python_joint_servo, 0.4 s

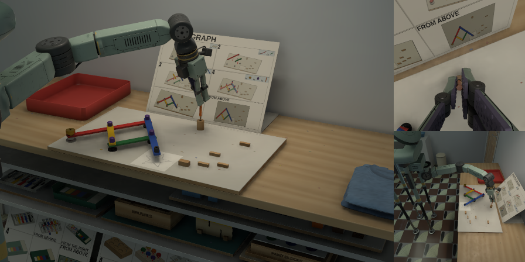R joints -6 98 84 63 95 83 -32, 872 -317 121, 29 -15 -94, -44 -90 1, 6. Torso joints 577. Base. Camera -768 -976 753, 85 35 -39, 38 -92 0
arm.servo_j([-0.106, 1.718, 1.461, 1.107, 1.660, 1.446, -0.558])
arm.gripper.move(0.006)
torso.move(0.577)
base.move(0.000, 0.000, 0.000)

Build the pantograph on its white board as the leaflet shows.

arm.servo_j([-0.210, 1.763, 1.390, 1.354, 1.640, 1.509, -0.667])
arm.gripper.move(0.000)
